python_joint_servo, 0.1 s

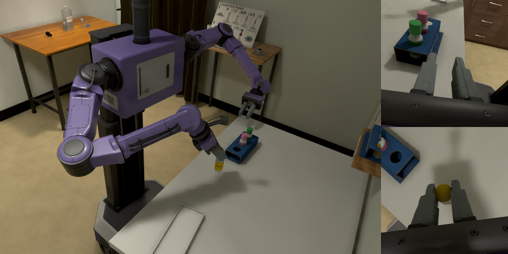R joints 63 47 112 122 43 75 -3, 485 -35 132, 37 50 -78, 81 -59 0, 23. L joints 60 98 85 105 149 77 -142, 373 326 85, 17 -95 -28, -98 -17 0, 26. Torso joints 735. Base. Camera 871 -738 792, -49 65 -57, 77 64 7
right.servo_j([1.094, 0.820, 1.959, 2.130, 0.747, 1.316, -0.055])
right.gripper.move(0.023)
left.servo_j([1.055, 1.704, 1.487, 1.834, 2.599, 1.350, -2.482])
left.gripper.move(0.026)
torso.move(0.735)
base.move(0.000, 0.000, 0.000)

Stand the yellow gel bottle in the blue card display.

right.servo_j([1.160, 0.557, 1.882, 2.017, 0.646, 1.380, 0.013])
right.gripper.move(0.017)
left.servo_j([1.055, 1.704, 1.487, 1.834, 2.600, 1.352, -2.483])
